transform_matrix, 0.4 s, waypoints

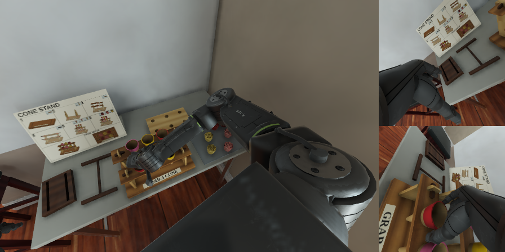R 458 -11 156, 25 -19 -95, 62 78 1, 45, tips 12 0 104, 12 78 106, 5 36 61, -8 34 53, -18 32 48. L 377 350 262, 0 0 -100, -100 0 0, 81, tips 13 10 103, 18 -89 104, 3 -89 105, -11 -90 102, -24 -88 86. Base. Head -34 52. Camera 115 -41 773, 51 -35 -78, -57 -82 0
right matrix: -0.742 0.623 0.247 0.458 0.594 0.782 -0.188 -0.011 -0.310 0.007 -0.951 0.156; gripper: 0.045; thumb: 0.012 0.000 0.104; index: 0.012 0.078 0.106; middle: 0.005 0.036 0.061; ring: -0.008 0.034 0.053; little: -0.018 0.032 0.048
left matrix: 0.000 -1.000 -0.002 0.377 -1.000 0.000 -0.002 0.350 0.002 0.002 -1.000 0.262; gripper: 0.081; thumb: 0.013 0.010 0.103; index: 0.018 -0.089 0.104; middle: 0.003 -0.089 0.105; ring: -0.011 -0.090 0.102; little: -0.024 -0.088 0.086
base: 0.000 0.000 0.000
head: -0.602 0.899

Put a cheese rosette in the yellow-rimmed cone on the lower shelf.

right matrix: -0.730 0.623 0.282 0.447 0.585 0.783 -0.213 -0.066 -0.354 0.009 -0.935 0.196; gripper: 0.043; thumb: 0.012 0.001 0.104; index: 0.012 0.078 0.105; middle: 0.005 0.036 0.063; ring: -0.008 0.034 0.055; little: -0.018 0.033 0.050
left matrix: 0.000 -1.000 -0.003 0.376 -1.000 0.000 -0.001 0.350 0.001 0.003 -1.000 0.262
head: -0.599 0.900
